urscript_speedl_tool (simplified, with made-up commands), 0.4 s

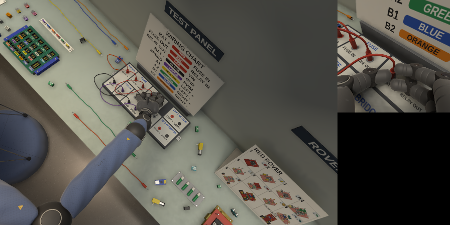R 95 1225 477, 19 63 76, 98 -8 -18, 0, tips 0 -16 159, 15 10 158, -15 5 158. Base. Camera 1277, 14 94 30, 99 -15 0

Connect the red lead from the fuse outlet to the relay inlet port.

speedl(in_tool([0.024, 0.004, -0.019, 0.00, 0.06, 0.00]), a=5)
rq_move(255)
set_thumb([0.000, 0.000, 0.000])
set_index([0.000, 0.000, 0.000])
set_middle([0.000, 0.000, 0.000])
set_base([0.000, 0.000, 0.000])
